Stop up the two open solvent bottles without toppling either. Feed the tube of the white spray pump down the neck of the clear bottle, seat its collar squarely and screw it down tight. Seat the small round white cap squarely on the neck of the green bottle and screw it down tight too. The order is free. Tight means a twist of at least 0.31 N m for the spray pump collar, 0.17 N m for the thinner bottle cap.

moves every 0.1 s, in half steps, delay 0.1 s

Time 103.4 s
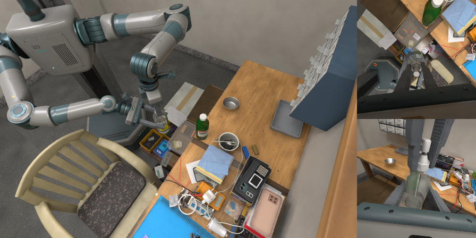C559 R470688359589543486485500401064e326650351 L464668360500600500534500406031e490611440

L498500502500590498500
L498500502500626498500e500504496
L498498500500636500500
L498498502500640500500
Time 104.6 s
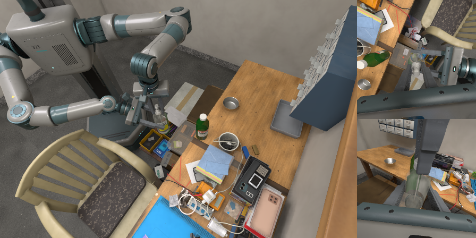C559 R470688359590542486485500401064e326651351 L464668360500600500401500517031e490613440

L496498500500644500500
L498498500500642500500e500504496
L498498500500642500500
L498498502500642500500
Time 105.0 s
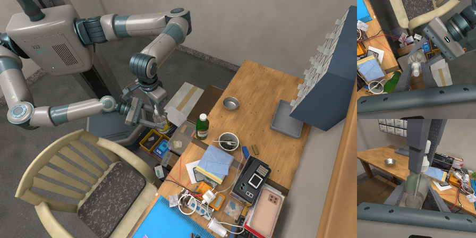C559 R470688359590542486485500401064e326651351 L464668360500600500453500588031e490614439

L496498502500642500500
L496498502500642500500e500504498
L496498500500642500500
L496498500500642500500
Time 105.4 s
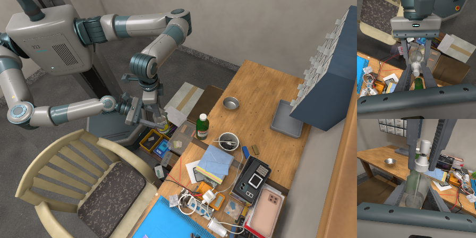C559 R470688359590542486485500401064e326651351 L464668360500600500522500598031e491615439

L496496500500642500500
L498498502500642500500e500504498
L498498502500636500500
L498498502500602500500
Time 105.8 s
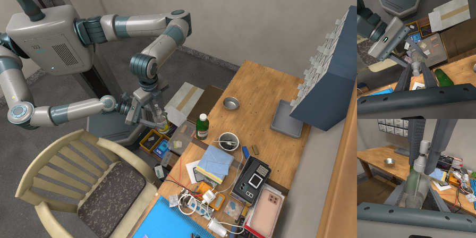C559 R470688359589542485483500401064e326651352 L464668360500600500589500545031e491616439

hold
R496496502 L496496502
hold
hold
